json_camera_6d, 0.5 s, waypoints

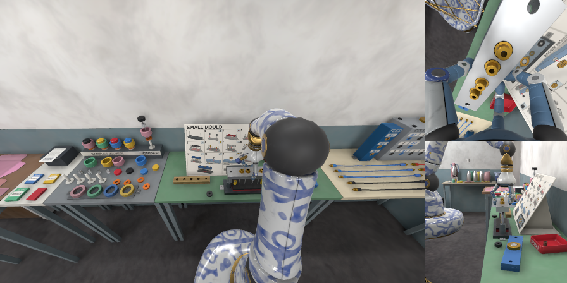R 189 139 710, 4 77 63, -4 -63 77, 45, tips 0 -50 146, 12 17 142, -12 17 142. Base. Camera 702, 0 -76 -65
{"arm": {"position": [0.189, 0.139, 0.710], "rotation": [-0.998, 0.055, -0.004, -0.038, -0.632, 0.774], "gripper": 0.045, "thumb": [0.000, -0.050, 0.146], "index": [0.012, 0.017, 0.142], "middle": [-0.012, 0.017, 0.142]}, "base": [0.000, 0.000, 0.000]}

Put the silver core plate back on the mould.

{"arm": {"position": [0.190, 0.141, 0.711], "rotation": [-0.998, 0.055, -0.004, -0.038, -0.631, 0.775], "gripper": 0.030, "thumb": [0.000, -0.008, 0.132], "index": [0.005, -0.011, 0.130], "middle": [-0.005, -0.009, 0.132]}, "base": [0.000, 0.000, 0.000]}
